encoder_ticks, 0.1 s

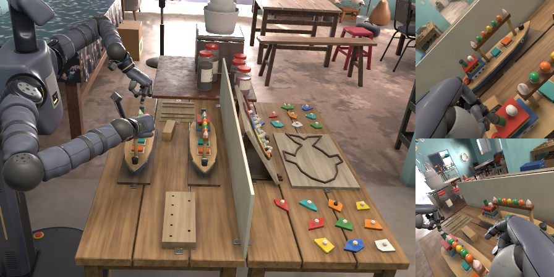R joints 57 77 -62 127 121 -30 23, 412 -120 226, -28 81 -52, 93 36 7, 47, tips 15 4 124, 15 89 126, 7 44 74, -10 39 65, -21 38 59. L joints 107 60 -102 140 62 -70 71, 425 162 185, 1 0 -100, -97 26 -1, 0, tips 21 -44 80, 17 -47 124, 6 -44 74, -10 -40 66, -22 -38 60. Torso joints 653. Camera 467 -1463 914, 13 87 -48, 99 -11 6
2691,2921,1338,3495,3420,1710,2313,47,15,4,124,15,89,126,7,44,74,-10,39,65,-21,38,59,3269,2734,882,3637,2759,1250,2853,0,21,-44,80,17,-47,124,6,-44,74,-10,-40,66,-22,-38,60,653

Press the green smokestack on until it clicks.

2742,2926,1348,3491,3355,1630,2336,47,15,4,124,15,89,125,7,44,75,-10,40,66,-21,39,60,3270,2736,882,3637,2760,1251,2851,0,21,-44,80,17,-48,125,6,-44,74,-10,-40,66,-22,-38,60,653
